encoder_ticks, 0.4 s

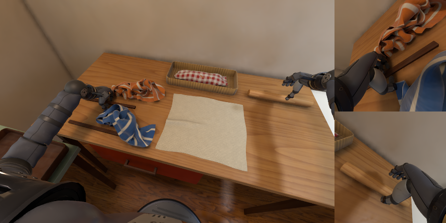R joints 59 35 -35 49 49 -51 -2, 760 -406 924, 16 1 -99, 99 1 16, 69, tips 15 5 125, 21 89 126, 4 89 125, -12 90 122, -27 91 108. L joints 6 48 0 98 43 -64 9, 526 439 838, 1 0 -100, -100 -4 -1, 15, tips 17 -26 106, 17 -68 107, 6 -44 74, -10 -40 66, -21 -39 59. Torso joints 704. Base. Head 15 52. Camera 123 19 1408, 60 16 -79, 26 -97 0
2718,2441,1653,2604,2607,1468,2024,69,15,5,125,21,89,126,4,89,125,-12,90,122,-27,91,108,2116,2592,2044,3165,2538,1317,2154,15,17,-26,106,17,-68,107,6,-44,74,-10,-40,66,-21,-39,59,704,0,0,2048,2218,2639

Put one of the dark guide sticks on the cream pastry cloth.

2718,2441,1653,2604,2607,1468,2024,70,15,4,125,21,89,126,4,89,125,-12,90,122,-27,91,109,2116,2592,2044,3165,2538,1317,2154,8,17,-31,106,17,-62,107,6,-44,74,-10,-40,66,-21,-39,60,704,0,0,2048,2218,2640
